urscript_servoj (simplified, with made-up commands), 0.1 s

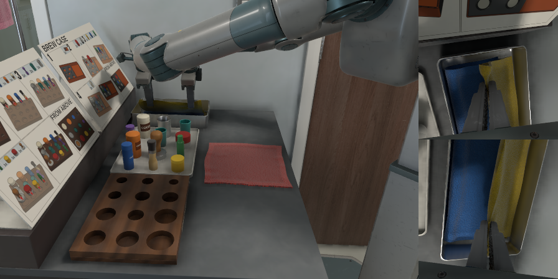R joints 64 -18 -75 43 37 -90 11, 701 132 74, 25 -23 -94, 70 -63 34, 5. L joints 61 28 -63 58 68 -67 -109, 810 251 75, 26 -23 -94, 70 -63 34, 5. Torso joints 795. Base. Camera -319 894 571, 68 -57 -46, -64 -77 1
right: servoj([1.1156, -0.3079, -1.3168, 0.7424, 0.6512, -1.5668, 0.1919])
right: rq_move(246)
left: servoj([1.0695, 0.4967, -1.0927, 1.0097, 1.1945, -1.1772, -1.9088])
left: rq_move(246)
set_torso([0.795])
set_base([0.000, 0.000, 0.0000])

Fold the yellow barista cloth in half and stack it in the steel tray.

right: servoj([1.1055, -0.3199, -1.3200, 0.7520, 0.6441, -1.5788, 0.2167])
right: rq_move(249)
left: servoj([1.0647, 0.5238, -1.1079, 1.0407, 1.2083, -1.1773, -1.9153])
left: rq_move(251)
set_base([0.000, 0.000, -0.0005])
